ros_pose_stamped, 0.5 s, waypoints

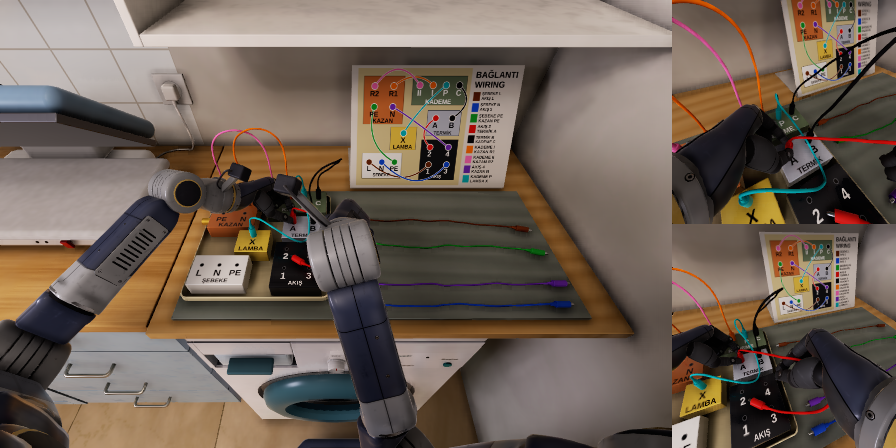R 474 24 1029, 35 43 -83, 80 -60 2, 0, tips 14 41 126, 18 50 125, 6 44 68, -10 40 61, -21 39 55. L 568 103 972, -9 -60 -80, -98 17 -2, 0, tips 15 -38 123, 16 -58 125, 6 -45 63, -10 -43 56, -22 -42 51. Base. Head 0 48. Camera 111 2 1455, 67 0 -75, 0 -100 0
right_pose: {position: {x: 0.4745, y: 0.0241, z: 1.0286}, orientation: {x: -0.855, y: -0.429, z: -0.266, w: 0.119}}
right_gripper: {position: 0.0000}
right_thumb: {thumb_x: 0.0141, thumb_y: 0.0411, thumb_z: 0.1257}
right_index: {index_x: 0.0176, index_y: 0.0504, index_z: 0.1254}
right_middle: {middle_x: 0.0061, middle_y: 0.0439, middle_z: 0.0681}
right_ring: {ring_x: -0.0098, ring_y: 0.0402, ring_z: 0.0606}
right_little: {little_x: -0.0210, little_y: 0.0394, little_z: 0.0546}
left_pose: {position: {x: 0.5680, y: 0.1028, z: 0.9721}, orientation: {x: 0.607, y: -0.728, z: 0.212, w: 0.239}}
left_gripper: {position: 0.0000}
left_thumb: {thumb_x: 0.0147, thumb_y: -0.0375, thumb_z: 0.1231}
left_index: {index_x: 0.0159, index_y: -0.0579, index_z: 0.1250}
left_middle: {middle_x: 0.0062, middle_y: -0.0453, middle_z: 0.0628}
left_ring: {ring_x: -0.0099, ring_y: -0.0429, ring_z: 0.0557}
left_little: {little_x: -0.0218, little_y: -0.0416, little_z: 0.0511}
base: {forward: 0.0000, left: 0.0000, turn_left: 0.000}
head: {pan: 0.000, tilt: 0.839}

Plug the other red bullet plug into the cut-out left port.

right_pose: {position: {x: 0.4824, y: -0.0814, z: 1.0182}, orientation: {x: -0.767, y: -0.554, z: -0.264, w: 0.187}}
right_thumb: {thumb_x: 0.0160, thumb_y: 0.0541, thumb_z: 0.1222}
right_index: {index_x: 0.0190, index_y: 0.0384, index_z: 0.1210}
right_middle: {middle_x: 0.0061, middle_y: 0.0449, middle_z: 0.0635}
right_ring: {ring_x: -0.0098, ring_y: 0.0411, ring_z: 0.0566}
right_little: {little_x: -0.0211, little_y: 0.0405, little_z: 0.0519}
left_pose: {position: {x: 0.5681, y: 0.1024, z: 0.9705}, orientation: {x: 0.607, y: -0.728, z: 0.211, w: 0.238}}
left_thumb: {thumb_x: 0.0157, thumb_y: -0.0636, thumb_z: 0.1111}
left_index: {index_x: 0.0218, index_y: -0.0295, index_z: 0.1110}
left_middle: {middle_x: 0.0062, middle_y: -0.0455, middle_z: 0.0630}
left_ring: {ring_x: -0.0100, ring_y: -0.0432, ring_z: 0.0554}
left_little: {little_x: -0.0212, little_y: -0.0408, little_z: 0.0514}
base: {forward: -0.0001, left: 0.0000, turn_left: 0.000}
